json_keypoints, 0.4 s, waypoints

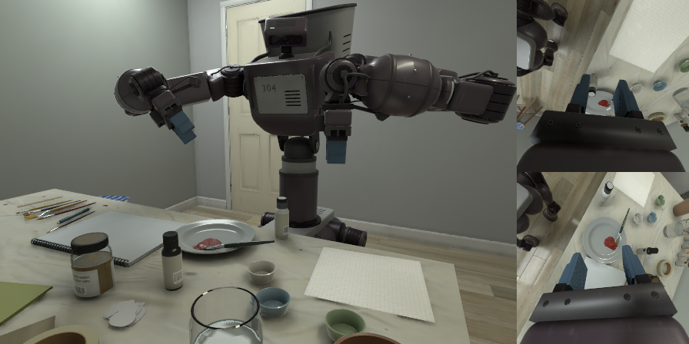R 594 -55 258, -12 67 -73, 68 60 43, 58. L 498 307 209, 0 1 -100, 92 39 0, 40. Camera 1169 529 318, -83 -53 -20, -54 84 -1
{"right": {"points": [609.0, -135.5, 346.1, 567.9, -78.7, 241.2, 620.9, -32.2, 274.6]}, "left": {"points": [497.8, 306.1, 329.4, 525.4, 318.8, 209.5, 470.1, 295.6, 209.3]}}

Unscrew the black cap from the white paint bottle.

{"right": {"points": [632.5, -153.1, 253.7, 579.0, -58.9, 189.1, 649.4, -35.0, 212.7]}, "left": {"points": [515.6, 242.4, 309.2, 546.1, 237.1, 189.4, 487.3, 248.5, 189.0]}}
